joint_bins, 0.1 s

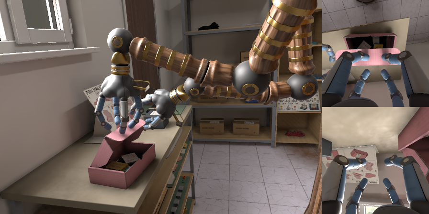R joints -20 -14 6 114 -24 -43 -15, 666 -194 144, 88 -8 -47, 40 66 63, 78, tips 0 -49 179, 49 0 178, 0 49 179, -49 0 179. L joints -67 34 66 103 -31 -106 -62, 651 45 189, 15 -2 -99, -59 80 -11, 57, tips 0 39 179, 38 0 179, 0 -38 179, -38 0 179. Torso joints 533. Base. Camera 266 786 454, 29 -92 -25, -96 -28 -8

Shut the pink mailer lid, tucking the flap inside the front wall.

129 142 133 123 143 110 110 102 128 128 128 128 128 128 128 128 128 128 128 128 128 128 128 128 127 128 128 74 128 128 128 128 128 129 128 128 128 128 128 128 128 128 128 128
